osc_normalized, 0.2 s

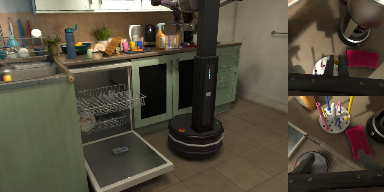R 402 -197 1059, 35 36 -86, 72 -70 0, 110. L 583 -108 1082, 39 -28 -88, -58 -82 0, 10. Base. Camera -1645 1081 1219, 89 -31 -33, -34 -94 -3

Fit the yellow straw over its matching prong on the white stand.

[0.000, 0.000, 0.000, 0.000, 0.000, 0.000, -1.00, -0.003, 0.000, -0.157, 0.000, 0.000, 0.000, 0.84, 0.000, 0.000, 0.000]
